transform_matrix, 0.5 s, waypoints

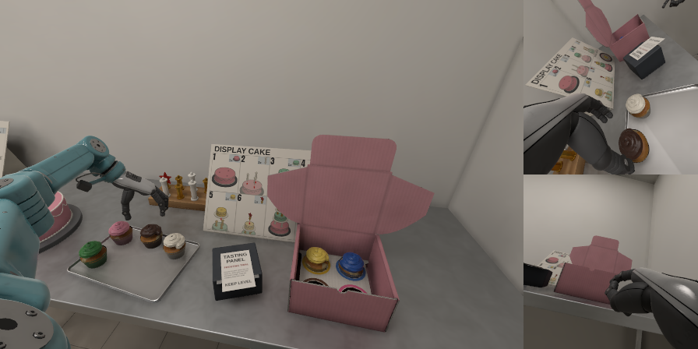R 384 -11 867, 42 75 -51, 69 10 71, 0, tips 33 78 95, 29 110 121, 5 40 64. L 360 690 974, -6 2 -100, -85 52 6, 78, tips 15 -1 124, 21 -93 125, 5 -94 125. Base. Head 39 28. Camera 133 58 1408, 69 56 -46, 63 -77 0
right matrix: -0.588 0.693 0.419 0.384 0.654 0.102 0.749 -0.011 0.476 0.714 -0.513 0.867; gripper: 0.000; thumb: 0.033 0.078 0.095; index: 0.029 0.110 0.121; middle: 0.005 0.040 0.064
left matrix: -0.519 -0.853 -0.059 0.360 -0.855 0.519 0.020 0.690 0.014 0.061 -0.998 0.974; gripper: 0.078; thumb: 0.015 -0.001 0.124; index: 0.021 -0.093 0.125; middle: 0.005 -0.094 0.125
base: 0.000 0.000 0.000
head: 0.685 0.483

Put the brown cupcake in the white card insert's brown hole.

right matrix: -0.588 0.693 0.419 0.384 0.654 0.102 0.749 -0.010 0.476 0.714 -0.513 0.867
left matrix: -0.518 -0.853 -0.060 0.362 -0.855 0.518 0.021 0.694 0.013 0.063 -0.998 0.894
